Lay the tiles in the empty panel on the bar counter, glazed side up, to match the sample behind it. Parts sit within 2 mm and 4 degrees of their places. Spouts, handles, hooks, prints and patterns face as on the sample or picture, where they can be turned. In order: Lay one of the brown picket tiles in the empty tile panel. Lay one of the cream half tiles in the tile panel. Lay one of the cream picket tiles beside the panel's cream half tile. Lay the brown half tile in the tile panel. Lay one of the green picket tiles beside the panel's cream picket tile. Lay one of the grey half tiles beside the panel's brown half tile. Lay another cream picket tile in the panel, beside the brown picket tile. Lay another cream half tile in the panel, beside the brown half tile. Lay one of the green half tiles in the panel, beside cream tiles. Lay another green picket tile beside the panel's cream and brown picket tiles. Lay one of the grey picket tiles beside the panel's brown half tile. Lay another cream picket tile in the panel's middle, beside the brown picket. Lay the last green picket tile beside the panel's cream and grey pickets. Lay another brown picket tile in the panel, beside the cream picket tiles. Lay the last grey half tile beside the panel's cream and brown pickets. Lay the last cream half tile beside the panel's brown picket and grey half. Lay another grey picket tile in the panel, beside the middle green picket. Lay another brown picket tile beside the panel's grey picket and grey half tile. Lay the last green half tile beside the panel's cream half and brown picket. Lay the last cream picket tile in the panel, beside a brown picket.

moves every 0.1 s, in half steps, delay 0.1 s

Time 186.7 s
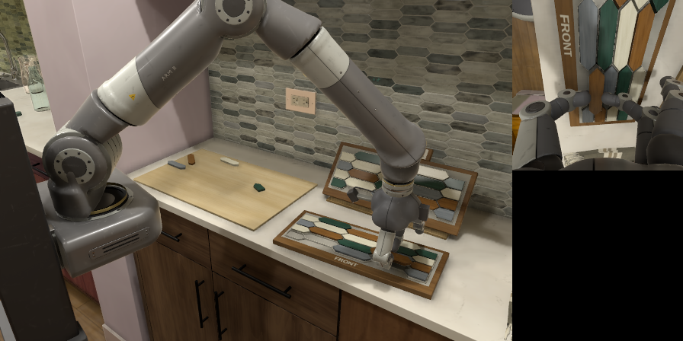C525 R569644446506599510556488582016t500477658i530610668m500516660r470610668e489511441

hold
hold
R497506501
R497512501498502499500
R498512499
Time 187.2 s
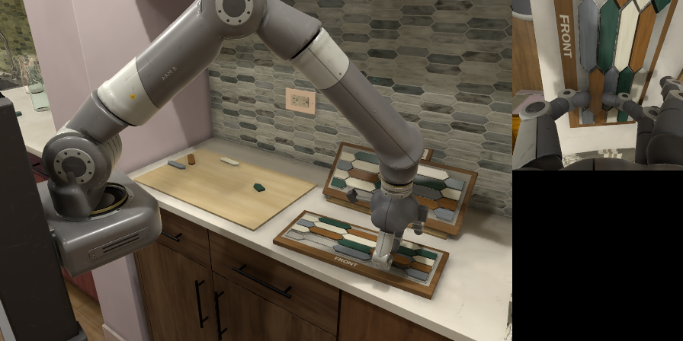C525 R568645446507599510555488582016t500477658i530610668m500516660r470610668e489511441

R500510500
hold
R500504500
hold
hold
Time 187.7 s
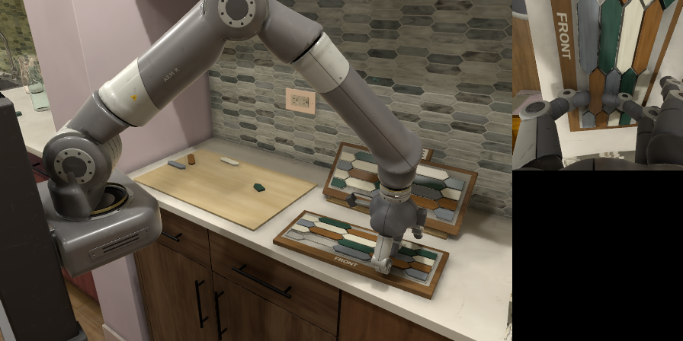C525 R568647446507599510556488582016t500477658i530610668m500516660r470610668e490512442

hold
Rt500501500m500498499
R500498500t500499500m500499500
R500496500502500501500t500498500m500502500
R500494500t500497500m500503500
R498488503500496500500t500494500i500503498m500509500r500503498
R493482510500492500500t500493500i500509494m500511500r500509494
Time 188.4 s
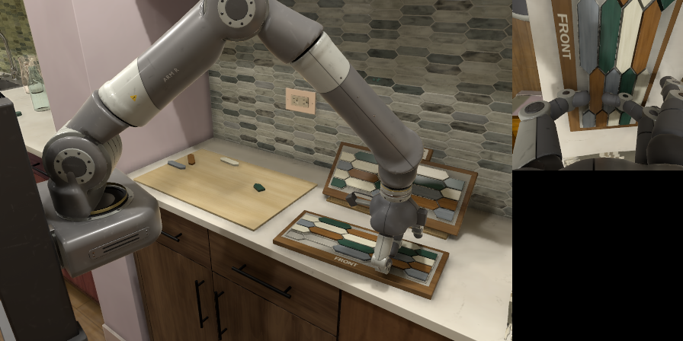C525 R568647446507599510556488582019t500475658i530610668m500518660r470610668e490512441

R479478527500480500500i500510492r500511492
R465478544499464502500i500509493r500509493
R454482561497452501500t500499500i500506495r500506495e475476519
R445488574497442501500i500504497e475476522
R441494581499438502500r500502498e478480519
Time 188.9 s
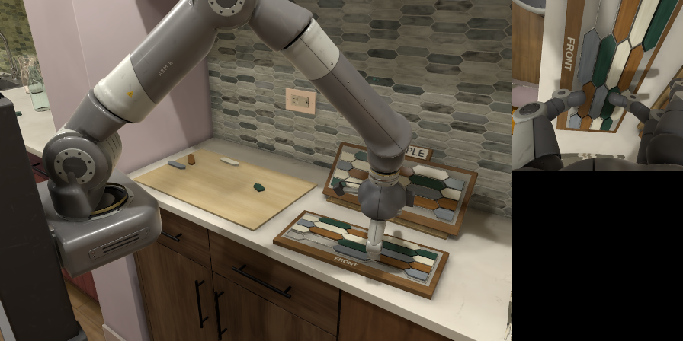C525 R561642455504599511532488594036t500469658i530622659m500528660r470622659e485507444

R440498582499436502500i500501499
R439500580497436501500i500501499r500501499
R438500581497436501500r500503497
R438500581500436500500
R440500582500436500500
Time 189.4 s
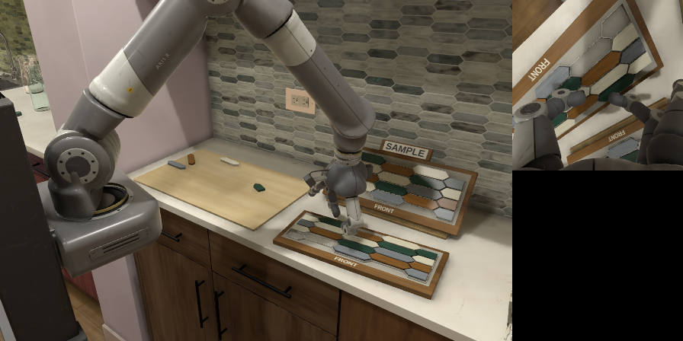C525 R544641478498600509471491595036t500469658i530624657m500529660r470622659e479502449

R440500582499436502500
R439498584498436499500
R438500581498436499500
R438500581500436500500
R438500581500436500500
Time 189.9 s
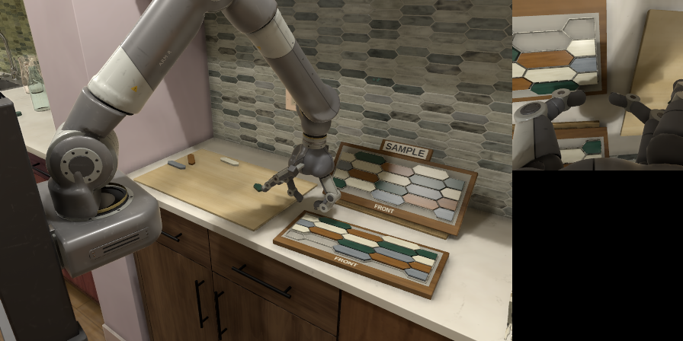C525 R528641499494600505424492564036t500469658i530625657m500529660r470622659e476501456

R437500583500436500500
R437500583500436500500
R440500582499436497500
R438500581501436498500
R438500581501438498500
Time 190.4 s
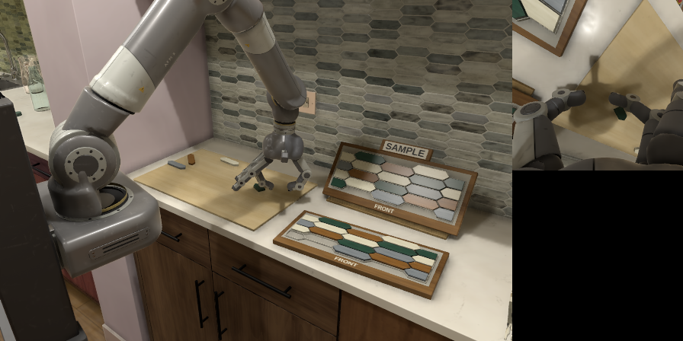C525 R509641524494600500400494500036t500469658i530625657m500529660r470622659e474502466

R446510570501446498500
R458522556500458500500e499520540
R472524539500476500500
R483518522501492498500
R492510509503498499500
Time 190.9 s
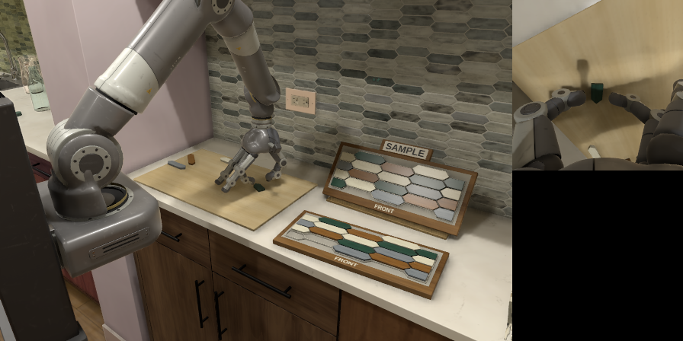C525 R496645541495600497410494456036t500469658i530625657m500529660r470622659e473507477

R499504502
hold
hold
hold
R500510500500504500500t500505500m500496500r500502498
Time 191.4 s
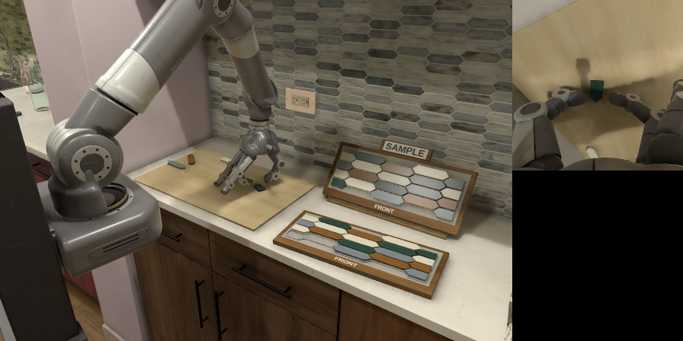C525 R495646542495600498411495455036t500469658i530625657m500529660r470622659e473508478

R503520499m500495500
R502518501500504500500t500505500m500495500
R500510500t500503500m500495500
R501504498500500500500t500503500m500495500
Rt500503500m500495500
